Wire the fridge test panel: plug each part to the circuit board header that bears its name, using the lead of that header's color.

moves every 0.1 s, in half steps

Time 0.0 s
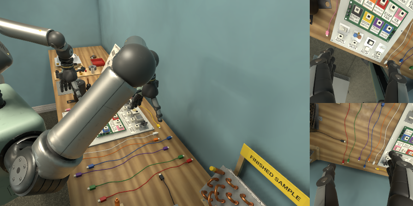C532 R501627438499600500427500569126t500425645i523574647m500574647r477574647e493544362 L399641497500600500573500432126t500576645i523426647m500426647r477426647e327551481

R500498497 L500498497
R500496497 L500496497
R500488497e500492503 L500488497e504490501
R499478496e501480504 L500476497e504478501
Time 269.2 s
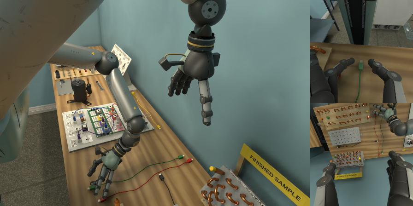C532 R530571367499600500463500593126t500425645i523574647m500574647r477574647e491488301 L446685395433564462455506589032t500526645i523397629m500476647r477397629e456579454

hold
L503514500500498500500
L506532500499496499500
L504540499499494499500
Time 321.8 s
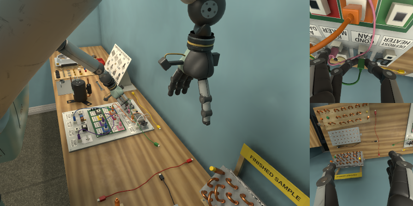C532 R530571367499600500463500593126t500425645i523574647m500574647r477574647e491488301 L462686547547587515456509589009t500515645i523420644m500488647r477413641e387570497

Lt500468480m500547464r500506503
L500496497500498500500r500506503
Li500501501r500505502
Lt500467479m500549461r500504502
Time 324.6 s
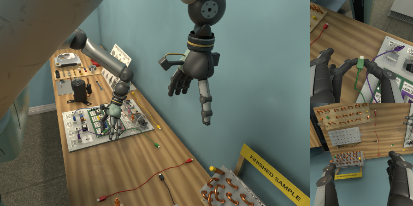C532 R530571367499600500463500593126t500425645i523574647m500574647r477574647e491488301 L447671452464578449424507564008t500513643i523426646m500487647r477426646e415567492

L483528397479490519500t500472484i500498500m500545467r500498500
L483532397480490517500t500475487m500540474r500498500
L482540398486490512500t500479490m500534480
L484546407492490506500t500477489i500499499m500537477r500499500
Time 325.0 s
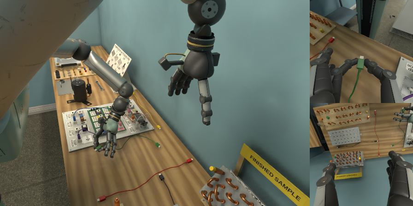C532 R530571367499600500463500593126t500425645i523574647m500574647r477574647e491488301 L444678432460566437419506558008t500513644i523424646m500487647r477424646e419579487

L485552424t500477488r500499499
L489554442499496499500t500472485m500542471
L492550465
L497540483t500477488m500537477r500501500
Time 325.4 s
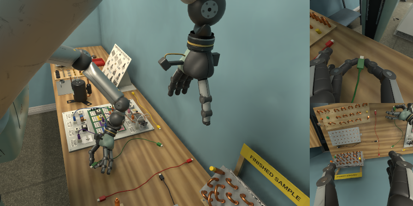C532 R530571367499600500463500593126t500425645i523574647m500574647r477574647e491488301 L442690417461564434416506555008t500514644i523423645m500487647r477423645e420589482

L500530494t500479490m500534480r500501500
L499522496r500499500
L499514499
R497498497 L497510500t500479489
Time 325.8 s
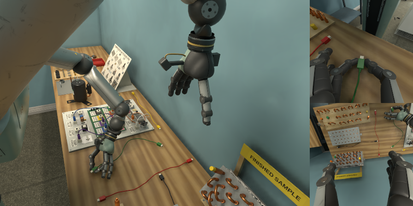C532 R530571367499600500463500593126t500425645i523574647m500574647r477574647e491488302 L442695416461564434416506555009t500514644i523423645m500487647r477423645e422592480

L499508499
L499508499t500474486i500499500m500540474
Lt500470482m500545467
Lt500467479m500549461
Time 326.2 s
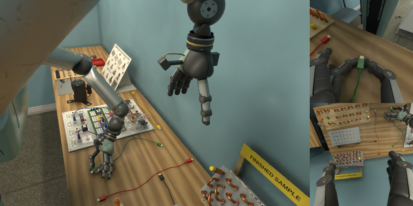C532 R530570367499600500463500593126t500425645i523574647m500574647r477574647e491488302 L441697416463564433417509555008t500514644i523422645m500487647r477421645e421592480

Lt500463475m500552454
Lt500461471m500555447
Lt500467479m500549461
Lt500488495m500520491r500501500
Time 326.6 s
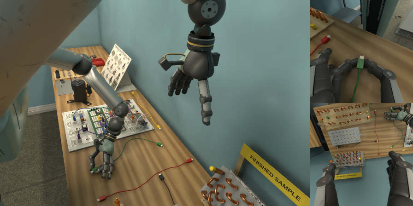C532 R530571367499600500463500593126t500425645i523574647m500574647r477574647e491488302 L442697416463564433417509555008t500513643i523422645m500487647r477422645e421592480

Lt500501500m500501500r500499500
Lt500501500m500500499r500499500
Lt500501500m500500499r500500501
Lt500501500r500501500
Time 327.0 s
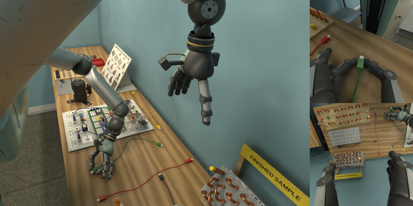C532 R530571367499600500463500593126t500425645i523574647m500574647r477574647e491488302 L442697416463564433417509555013t500515644i523422645m500484647r477420644e421592480

Lt500503500m500499500r500501500
Lt500508500i500492496m500494499r500497498
Lt500513500i500485491m500490499r500490494
Lt500509501i500484490m500493500r500482488
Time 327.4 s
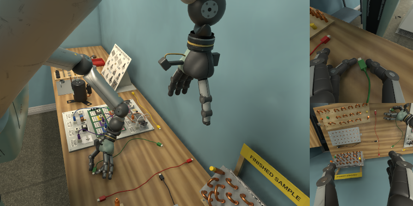C532 R530571367499600500463500593126t500425645i523574647m500574647r477574647e491488302 L442697416463564433417508555024t500522644i523416642m500480646r477417642e422592479

Lt500504500i500485490r500486491
Li500488492r500483487
Li500492494r500491493
Lt500500501r500496497
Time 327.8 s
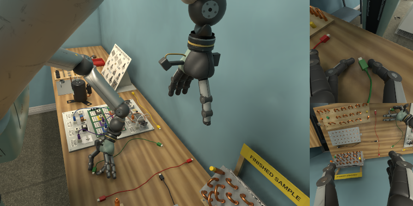C532 R530571367499600500463500593126t500425645i523574647m500574647r477574647e491488302 L442697416462564434416507555032t500526644i523399631m500476647r477397629e422592479

hold
L499496499i500499499
L499494499
L501494504
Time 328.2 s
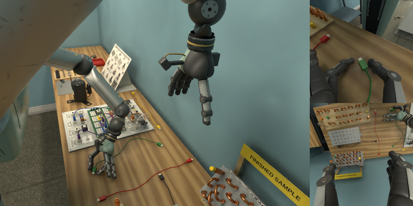C532 R530571367499600500463500593126t500425645i523574647m500574647r477574647e491488302 L442697416462564434416506555032t500526645i523398629m500476647r477397629e422592479

L506496508
L506498508
L504498507
hold
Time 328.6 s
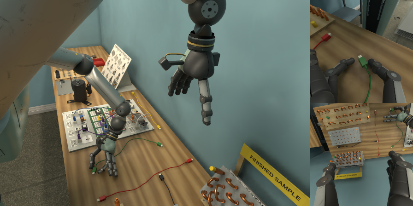C532 R530571367499600500463500593126t500425645i523574647m500574647r477574647e491488302 L443696418462564434416506555032t500526645i523398629m500476647r477397629e423592479

hold
hold
hold
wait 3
L499500499
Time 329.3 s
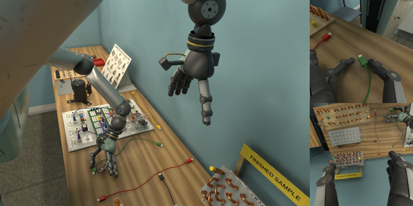C532 R530571367499600500463500593126t500425645i523574647m500574647r477574647e491488302 L443696418462564434416506555032t500526645i523398629m500476647r477397629e423592479

hold
hold
hold
L496496499504486499500
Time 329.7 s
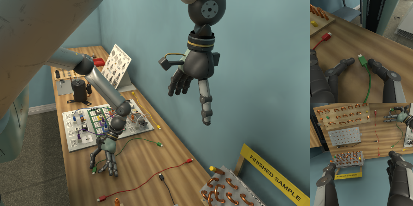C532 R530571367499600500463500593126t500425645i523574647m500574647r477574647e491488302 L443697418462564434416506555032t500526645i523398629m500476647r477397629e423592479

L494494500507474498500
L490494502508468497500
L493494502508468497500
L493496502508468497500
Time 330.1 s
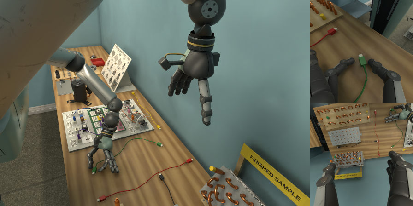C532 R530571367499600500463500593126t500425645i523574647m500574647r477574647e491488301 L442696419477569431407505536032t500526645i523398629m500476647r477397629e409591486

L493498499508466497500
L493498499510466496500
L494498500510468496500
L494500500508470497500
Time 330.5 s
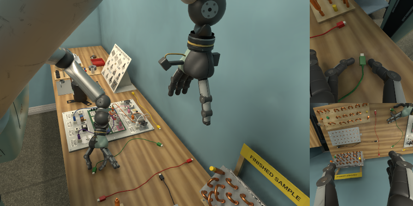C532 R530571367499600500463500593126t500425645i523574647m500574647r477574647e491488302 L442696419496574433401506512032t500526645i523398629m500476647r477397629e395589490

L493502499506474497500
L497500497503484497500
hold
L500498497
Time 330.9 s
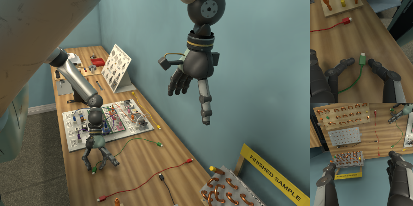C532 R530570367499600500463500593126t500425645i523574647m500574647r477574647e491488302 L441696419505576435400507500032t500526645i523398629m500476647r477397629e389588491

hold
hold
hold
L497506497492500500500
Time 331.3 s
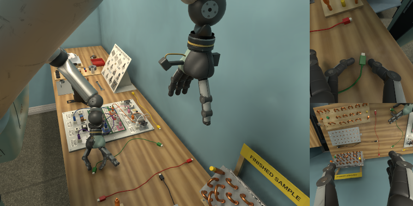C532 R530571367499600500463500593126t500425645i523574647m500574647r477574647e491488302 L441696419505576435400507500032t500526645i523398629m500476647r477397629e389588491

L499514499484500502500
L499510499489500500500
L499506499
hold
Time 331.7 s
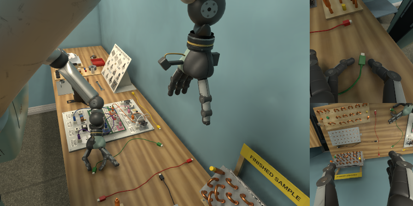C532 R530571367499600500463500593126t500425645i523574647m500574647r477574647e491488302 L441697419505570429400506500032t500525645i523398629m500476647r477397629e390590490

hold
hold
L497496497500500483500t500496500m500504500e485490507
L496488499500500469500t500493500m500508500
L496490499500500475500t500489500m500511500
